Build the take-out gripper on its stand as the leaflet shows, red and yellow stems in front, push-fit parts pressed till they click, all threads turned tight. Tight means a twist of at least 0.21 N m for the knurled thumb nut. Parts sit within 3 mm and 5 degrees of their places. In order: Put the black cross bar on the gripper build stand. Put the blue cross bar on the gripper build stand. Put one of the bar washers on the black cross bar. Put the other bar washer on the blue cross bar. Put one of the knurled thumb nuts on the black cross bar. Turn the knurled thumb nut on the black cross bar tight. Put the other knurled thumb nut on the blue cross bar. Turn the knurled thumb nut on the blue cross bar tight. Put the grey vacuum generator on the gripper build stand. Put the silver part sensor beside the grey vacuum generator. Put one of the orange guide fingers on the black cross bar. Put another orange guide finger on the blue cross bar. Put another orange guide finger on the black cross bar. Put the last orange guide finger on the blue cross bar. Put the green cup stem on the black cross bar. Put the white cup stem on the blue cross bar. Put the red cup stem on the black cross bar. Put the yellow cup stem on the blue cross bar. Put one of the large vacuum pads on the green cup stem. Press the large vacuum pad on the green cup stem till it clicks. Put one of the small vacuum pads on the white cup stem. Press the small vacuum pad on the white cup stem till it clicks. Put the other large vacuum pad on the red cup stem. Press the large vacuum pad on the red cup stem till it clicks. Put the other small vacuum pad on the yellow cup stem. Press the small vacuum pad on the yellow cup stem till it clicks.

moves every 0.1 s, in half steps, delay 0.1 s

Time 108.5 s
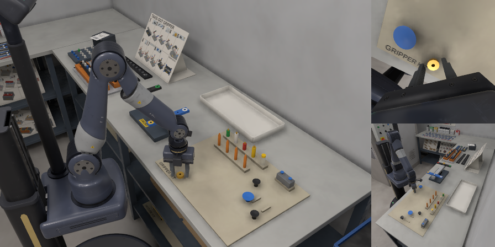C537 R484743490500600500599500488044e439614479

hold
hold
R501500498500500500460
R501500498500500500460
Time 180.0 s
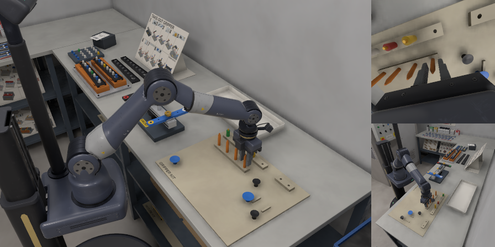C537 R548734499500600500555500416028e474640484

hold
hold
hold
hold
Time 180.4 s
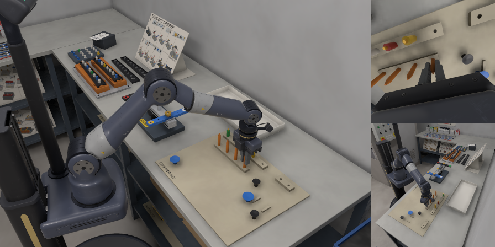C537 R548734499500600500555500416012e474640484

hold
R498494499
R498478499
R498458499
R495438502
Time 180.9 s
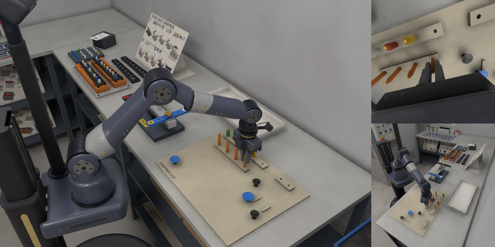C537 R548733499500600500555500416011e473639484

R490424509
R477414525
R462414541
R450428558
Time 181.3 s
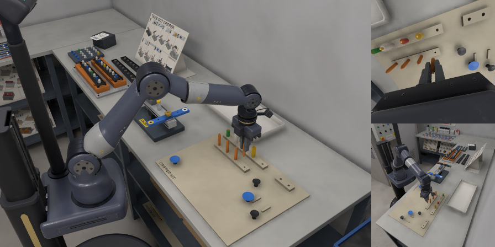C537 R546717501500600500554500416011e467633484

R439446568
R434466575
R428480579
R428490579
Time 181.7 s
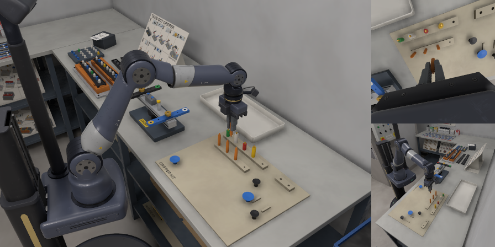C537 R533705516500600500554499416011e456625489

R429494582
R429496582
R427494581
R427494581
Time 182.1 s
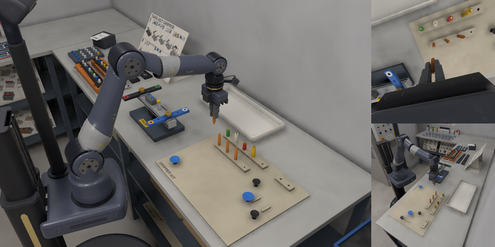C537 R517703534500600499554499416011e447621495

R428494579
R427496581
R427496583
R430496580
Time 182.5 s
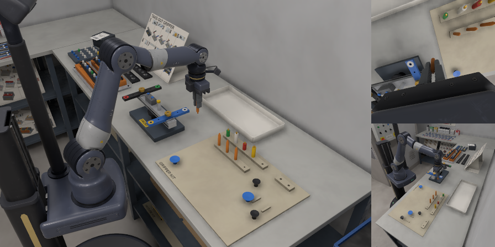C537 R501702553501600499554499416011e440620501

R428496579
R427496581
R428494579
R427494581
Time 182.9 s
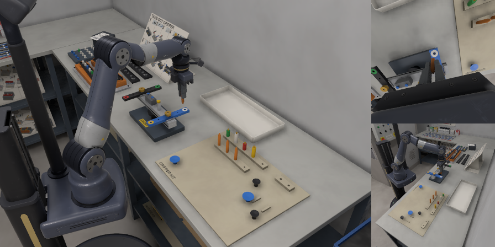C537 R486702571501600499554499416011e435621508

R428496579
R428496579
R430496580
R427498581
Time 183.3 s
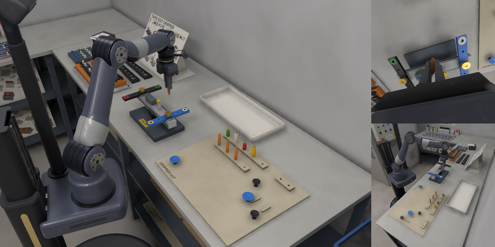C537 R470701589501600499554499416011e431624517

R427502581
R432508576
R440514567
R454524551
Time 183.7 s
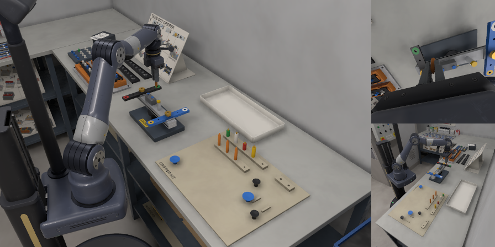C537 R455702607501600499554499416011e426632529

R474528528
R487518510
R495506502
hold
